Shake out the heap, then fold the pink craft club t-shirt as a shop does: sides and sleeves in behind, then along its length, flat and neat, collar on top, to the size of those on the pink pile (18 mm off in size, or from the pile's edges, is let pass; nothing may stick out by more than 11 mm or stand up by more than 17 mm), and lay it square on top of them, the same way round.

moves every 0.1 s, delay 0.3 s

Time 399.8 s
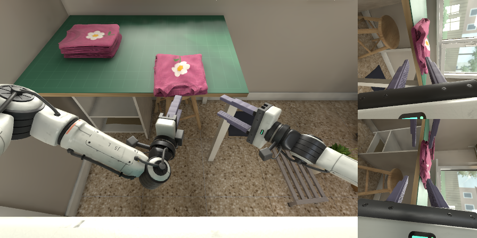C555 R540611342433521571500404528054e629574238 L504611344521521596500402521049e426562297 E500555

L501501502
L501501505500500500497
L500501509
L500501511
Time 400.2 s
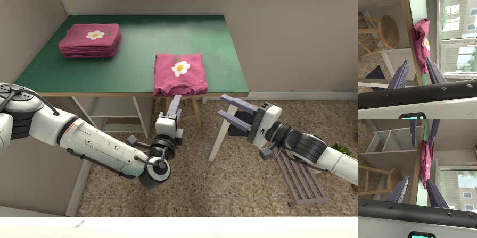C555 R540611343433521571500404528054e629574238 L504611344521521596500402521049e426562297 E500555

L500501513
L501501513500500500497
L501501513
L502501513
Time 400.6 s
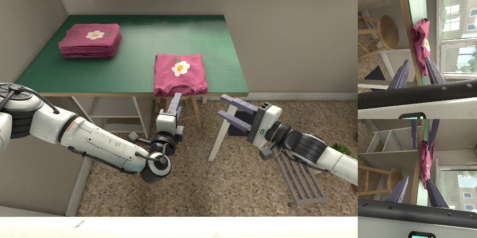C555 R540611343433521571500404528054e629574238 L504611348521521596500402521046e425561297 E500555

L501501513e502496502
L501501512500500500497e502496502
L500501509e501497502
L500501506
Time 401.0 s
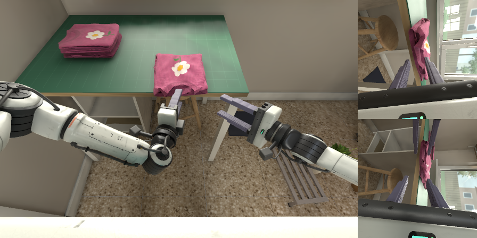C555 R540611343433521571500404528054e629574238 L504612354521521596500402521043e426560298 E500555

L500501503
hold
hold
L500500500500501500495
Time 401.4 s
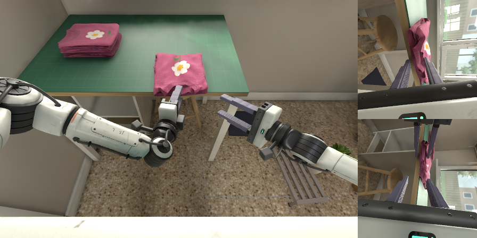C555 R540610342433521571500404528054e629574238 L504612357521520596500402521040e427559298 E500555

hold
hold
hold
L500500500500499500490
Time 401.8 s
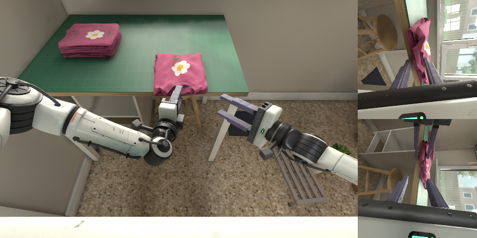C555 R540610343433521571500404528054e629574238 L504612358521520596500402521035e426559298 E500555

hold
hold
hold
L500501500500501500490
